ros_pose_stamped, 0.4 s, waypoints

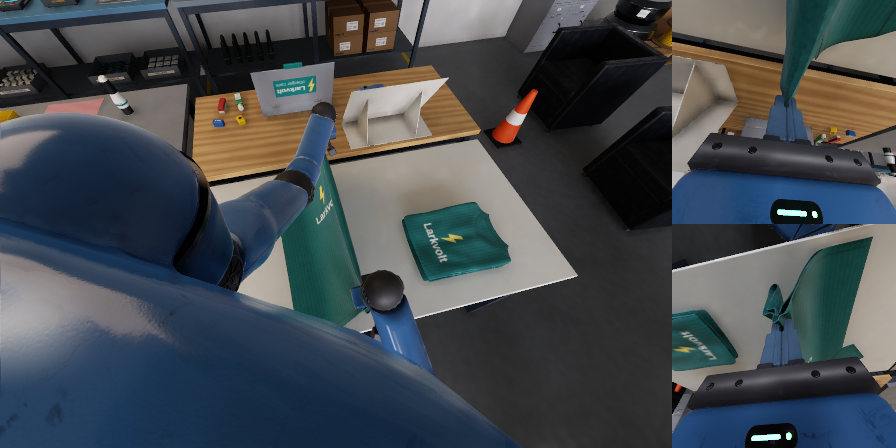R 282 63 231, 14 14 -98, -71 70 0, 4. L 715 500 229, 33 33 -89, -71 70 0, 4. Base. Head 32 60. Camera 87 36 935, 42 27 -87, 53 -85 0
right_pose: {position: {x: 0.2824, y: 0.0632, z: 0.2311}, orientation: {x: -0.385, y: 0.917, z: 0.038, w: 0.095}}
right_gripper: {position: 0.0039}
left_pose: {position: {x: 0.7148, y: 0.4997, z: 0.2289}, orientation: {x: -0.375, y: 0.896, z: 0.091, w: 0.221}}
left_gripper: {position: 0.0039}
base: {forward: 0.0000, left: 0.0000, turn_left: 0.000}
head: {pan: 0.559, tilt: 1.046}

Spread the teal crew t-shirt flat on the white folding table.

right_pose: {position: {x: 0.2825, y: 0.0633, z: 0.2433}, orientation: {x: -0.381, y: 0.919, z: 0.037, w: 0.090}}
right_gripper: {position: 0.0000}
left_pose: {position: {x: 0.7151, y: 0.4998, z: 0.2412}, orientation: {x: -0.372, y: 0.896, z: 0.094, w: 0.223}}
left_gripper: {position: 0.0000}
base: {forward: 0.0000, left: -0.0001, turn_left: 0.000}
head: {pan: 0.557, tilt: 1.046}
